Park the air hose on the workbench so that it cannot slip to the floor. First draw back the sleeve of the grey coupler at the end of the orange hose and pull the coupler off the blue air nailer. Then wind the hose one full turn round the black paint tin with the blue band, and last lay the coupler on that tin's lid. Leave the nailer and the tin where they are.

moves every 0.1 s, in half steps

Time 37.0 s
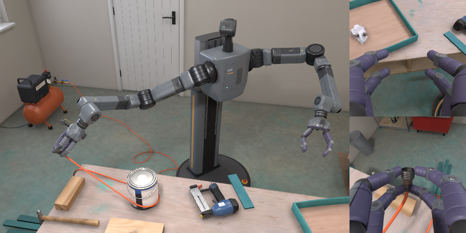C533 R346758574433568472478518596021t523481675i522521674m478511675r478486675e451742676 L675762574473567431407500536078t522548676i522451676m478451676r478549676e713691720

R491498510500502500500
R480498522500504500500
R474498534501504502500
R474500547501506502500
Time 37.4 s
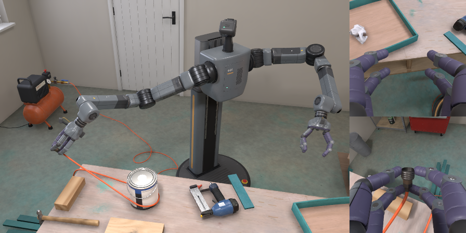C533 R342758579432568474480518596021t523481675i522521674m478511674r478486675e451742677 L675762573473567431407500536078t522548676i522451676m478451676r478549676e713691720

R485502556500508500500
R502500556e512520536
R529500537504496501500
R556502515509488501500
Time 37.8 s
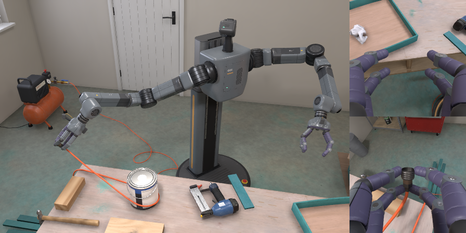C533 R344759589432569475482517597021t523481675i522521674m478511675r478486675e453745684 L675762574473567431407500536078t522548676i522451676m478451676r478549676e713691720

R580502500511478502500
R599504498515474501500
R607504498515472499500e520516548
R609502497515470499500e519514544
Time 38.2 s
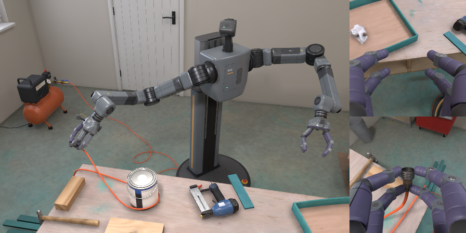C533 R366759589436570469463506593021t523481675i522521674m478511675r478486675e457748696 L675762574473567431407500536078t522548676i522451676m478451676r478549676e713691720

R609504497516470499500e516506541
R607506498516472499500e515502537
R607506498516472499500
R609506497516470497500e520516523
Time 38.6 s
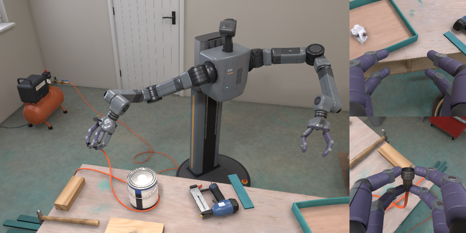C533 R390760588442574465444495583021t523481675i522521674m478511675r478486675e460749705 L675762574473567431407500536078t522548676i522451676m478451676r478549676e713691720

R609504497514470497500e525530511
R609504497515472499500e518516515
R609504497516472499500e508500516
R609504497516470499500e503494514
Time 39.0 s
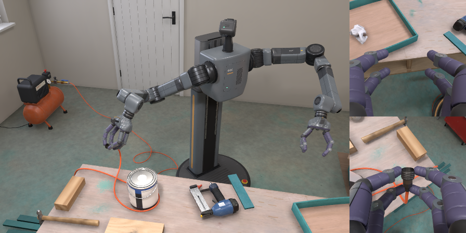C533 R410761588449577462429488570021t523481675i522521674m478511675r478486675e464752708 L675762574473567431407500536078t522548676i522451676m478451676r478549676e713691720

R609506497515470499500e512512504
R609506497514472497500e516526492
R608506495514472497500e510516492
R609508493512472498500
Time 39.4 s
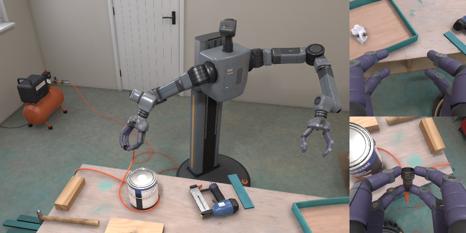C533 R437763587459582460415481549021t523481675i522521674m478511675r478486675e467755709 L675762574473567431407500536078t522548676i522451676m478451676r478549676e713691720

R607508493509474497500
R606508494509474495500
R605510492509474495500
R602510491508474497500e492502484
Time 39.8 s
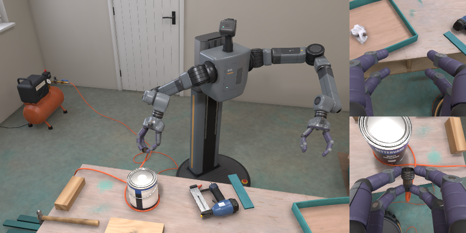C533 R460765585468585458407480531021t523481675i522521674m478511675r478486675e466754708 L675762574473567431407500536078t522548676i522451676m478451676r478549676e713691720

R589508493506478498500
R566506497505484496500
R535502497503490497500
R510500499
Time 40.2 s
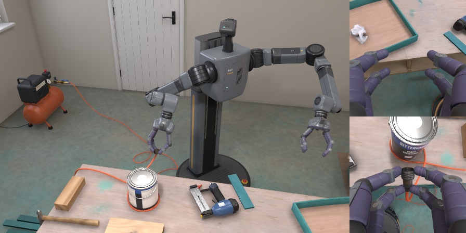C533 R472766584473587458404480520021t523481675i522521674m478511675r478486675e464754705 L675762574473567431407500536078t522548676i522451676m478451676r478549676e713691720

hold
hold
R516504480499496498500
R534510457499492498500
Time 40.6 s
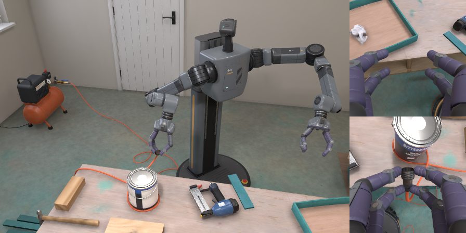C533 R474767582475587457404481519021t523481675i522521674m478511675r478486675e463754703 L675762574473567431407500536078t522548676i522451676m478451676r478549676e713691720

R548516437499488498500
R559520425499486496500e481502424
R562520420498486494500e485504417
R559520419498488494500
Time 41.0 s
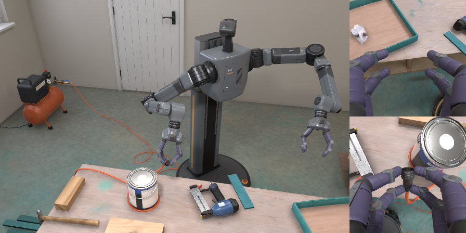C533 R488772564482587454402484509021t523481675i522521674m478511675r478486675e459754686 L675762574473567431407500536078t522548676i522451676m478451676r478549676e713691720

R551518413496496493500
R538516407496502489500
R524516401497512484500
R511512401496520482500
